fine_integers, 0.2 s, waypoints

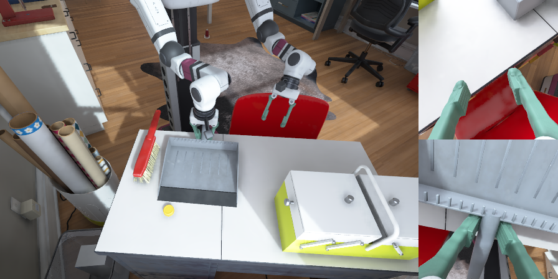R 485 -168 815, -6 4 -100, -56 -83 0, 21. L 557 83 847, 30 -49 -82, -82 -57 5, 56. Camera 928 -413 1382, -56 34 -76, 49 87 3
48530,-16837,81515,-29828,9162,1028,2077,55738,8338,84655,24262,-12401,7323,5554

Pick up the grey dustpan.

51251,-16087,86515,-29805,10827,-1248,25,55770,8383,84696,24232,-12270,7353,5554
